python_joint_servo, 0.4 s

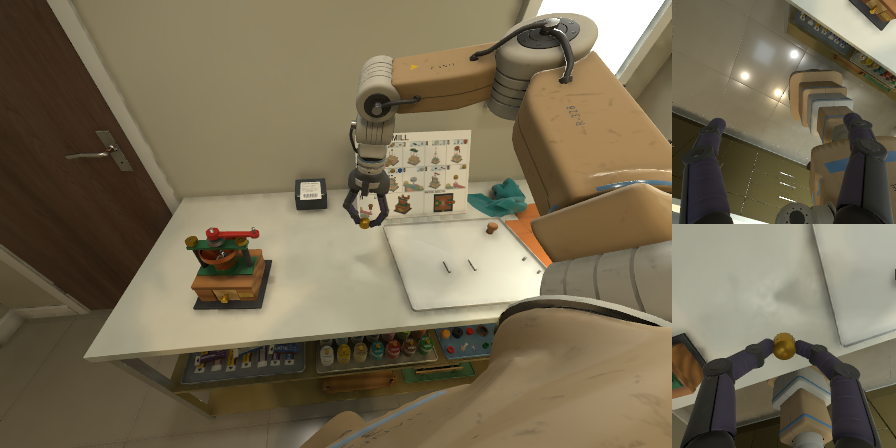R joints 123 43 -127 93 -75 22 -79, 416 -375 188, -1 0 -100, -82 -57 0, 18, tips 0 -18 145, 0 17 146. L joints 169 21 -142 98 -80 66 -132, 317 297 438, 0 0 -100, 0 -100 0, 126, tips 0 75 146, 0 -74 147. Torso joints 511. Base. Head -36 42. Camera 88 -50 588, 60 -43 -67, -58 -81 0
right.servo_j([2.139, 0.746, -2.215, 1.624, -1.301, 0.382, -1.380])
right.gripper.move(0.018)
right.move_thumb(0.000, -0.018, 0.145)
right.move_index(0.000, 0.017, 0.146)
left.servo_j([2.956, 0.370, -2.474, 1.715, -1.397, 1.147, -2.308])
left.gripper.move(0.126)
left.move_thumb(0.000, 0.075, 0.146)
left.move_index(0.000, -0.074, 0.147)
torso.move(0.511)
base.move(0.000, 0.000, 0.000)
head.move(-0.623, 0.729)

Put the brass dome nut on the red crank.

right.servo_j([2.167, 0.490, -2.202, 1.488, -1.280, 0.526, -1.838])
right.gripper.move(0.004)
right.move_thumb(0.000, 0.002, 0.136)
right.move_index(0.000, -0.012, 0.131)
left.servo_j([2.958, 0.369, -2.476, 1.713, -1.398, 1.149, -2.311])
